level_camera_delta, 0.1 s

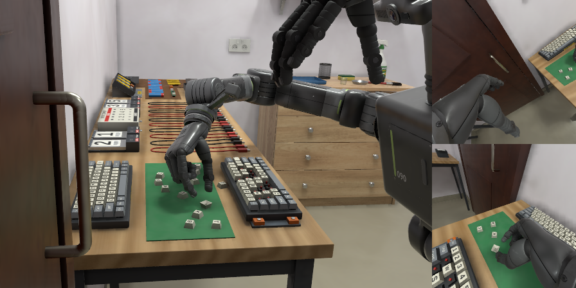R -18 348 848, 33 88 -34, -71 0 -70, 14, tips 15 26 124, 15 67 126, 7 43 74, -10 40 66, -21 39 60. L 133 67 523, 0 100 0, 99 0 16, 96, tips 15 12 123, 21 -106 124, 4 -106 125, -13 -107 122, -28 -104 102. Base. Camera 387, 1 29 96, 100 -4 0

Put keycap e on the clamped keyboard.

R502503498500501499498t500502500i500498500m500500500r500500500l500500500 L500500500500500500500 B500500500
